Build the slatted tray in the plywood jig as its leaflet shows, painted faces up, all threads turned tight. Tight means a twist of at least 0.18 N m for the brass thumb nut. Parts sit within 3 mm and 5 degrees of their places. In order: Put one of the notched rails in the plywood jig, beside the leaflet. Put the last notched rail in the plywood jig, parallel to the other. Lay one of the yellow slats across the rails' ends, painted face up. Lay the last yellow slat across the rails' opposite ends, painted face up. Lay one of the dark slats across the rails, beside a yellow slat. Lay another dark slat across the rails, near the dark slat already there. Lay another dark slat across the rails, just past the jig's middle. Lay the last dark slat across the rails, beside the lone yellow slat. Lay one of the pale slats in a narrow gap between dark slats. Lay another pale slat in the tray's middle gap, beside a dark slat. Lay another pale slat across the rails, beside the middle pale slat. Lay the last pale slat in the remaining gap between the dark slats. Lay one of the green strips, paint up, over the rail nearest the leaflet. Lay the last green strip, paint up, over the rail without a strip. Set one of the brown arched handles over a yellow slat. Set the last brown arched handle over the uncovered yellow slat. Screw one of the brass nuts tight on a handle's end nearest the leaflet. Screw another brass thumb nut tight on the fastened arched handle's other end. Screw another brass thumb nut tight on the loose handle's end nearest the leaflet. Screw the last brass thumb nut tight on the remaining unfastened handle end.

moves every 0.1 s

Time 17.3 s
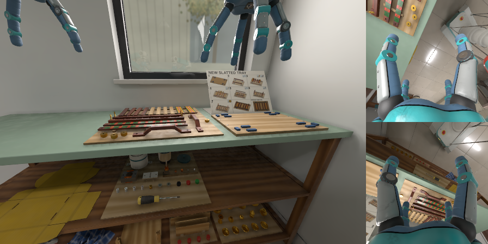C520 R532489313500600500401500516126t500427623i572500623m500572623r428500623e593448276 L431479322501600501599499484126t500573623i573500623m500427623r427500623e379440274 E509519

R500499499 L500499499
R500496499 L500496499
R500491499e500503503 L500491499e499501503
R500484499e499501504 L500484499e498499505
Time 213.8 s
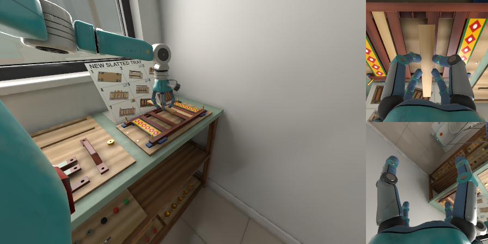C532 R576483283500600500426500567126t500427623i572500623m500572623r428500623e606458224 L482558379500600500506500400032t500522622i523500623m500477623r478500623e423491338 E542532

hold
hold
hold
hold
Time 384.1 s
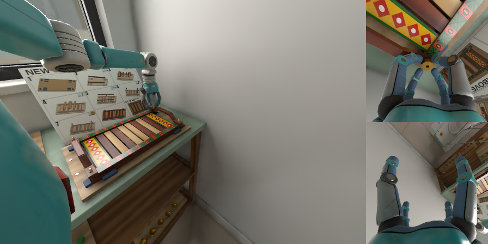C532 R576483283500600500426500567126t500427623i572500623m500572623r428500623e606458224 L464565397499600498423498436029t500522623i521500623m500479623r478500624e428501336 E542532

hold
hold
Lt500499500r502500500
L499498499500501500500t500495500i496500501m500504501r506500500
L499498499500502500500t500495500i496500500m500504500
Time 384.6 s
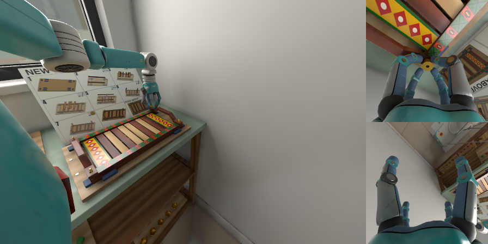C532 R576483283500600500426500567126t500427623i572500623m500572623r428500623e606458224 L464565397499600498423498436028t500520623i521500623m500479623r480500624e428501336 E542532

L499499499500504500500t500495500i495500500m500505500r506500499
L500499500500506500500t500499500i494500500m500506500r506500500
L500499500500513500500m500505500r501500500
L500499500500523500500t500501499i500500499m500506499r501500499
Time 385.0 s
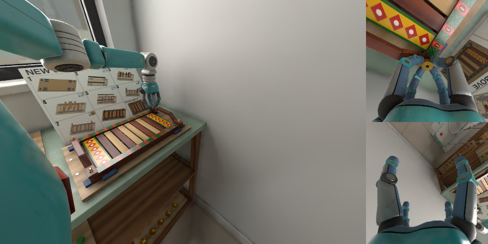C532 R576483283500600500426500567126t500427623i572500623m500572623r428500623e606458224 L464565397498600498414498448020t500518624i517500624m500484624r483500624e428501336 E542532

L500499499500537500500t500493497i492500496m500507496r510500495
L499499499499548499500t500484492i481500489m500517489r522500488
L499499499499553499500t500481490i476500486m500521486r525500485
L499498499500554500500t500482491m500521487
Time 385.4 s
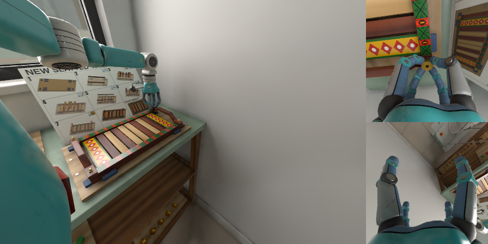C532 R576483283500600500426500567126t500427623i572500623m500572623r428500623e606458224 L464566397498600499400498506017t500517623i516500623m500486622r486500623e427499336 E542532

L499498499500555500500t500481489i473500483m500523485r525500484
L499498500499555499500t500480488i472500481m500524484r526500483
L499498500499555499500t500479488i471501481m500525484
L499499500500554499500t500478487i469501479m500526482r527501481
